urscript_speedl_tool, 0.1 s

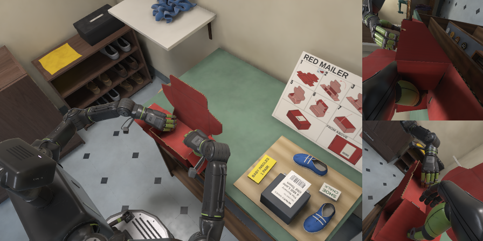R -107 945 564, -4 96 29, -68 -24 69, 63, tips 18 -2 124, 21 76 125, 4 77 125, -12 77 122, -27 79 109. L -215 1007 737, 59 73 35, -64 16 75, 0, tips 22 -49 120, 19 -60 126, 3 -55 124, -12 -52 122, -28 -53 109. Base. Camera 1025, -14 79 60, 99 17 0

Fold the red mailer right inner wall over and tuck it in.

speedl(in_tool([0.005, 0.004, 0.054, 0.63, -0.07, 0.05]), a=5) # right
rq_move(195) # right
set_thumb([0.015, 0.109, -0.030]) # right
set_index([-0.010, -0.058, -0.010]) # right
set_middle([0.000, -0.027, -0.010]) # right
set_ring([0.000, 0.000, 0.000]) # right
set_little([0.000, 0.000, 0.000]) # right
speedl(in_tool([-0.001, 0.003, 0.004, 0.00, 0.00, 0.00]), a=5) # left
rq_move(255) # left
set_thumb([0.000, 0.000, 0.000]) # left
set_index([0.000, 0.000, 0.000]) # left
set_middle([0.000, 0.000, 0.000]) # left
set_ring([0.000, 0.000, 0.000]) # left
set_little([0.000, 0.000, 0.000]) # left
set_base([0.000, 0.000, 0.00])
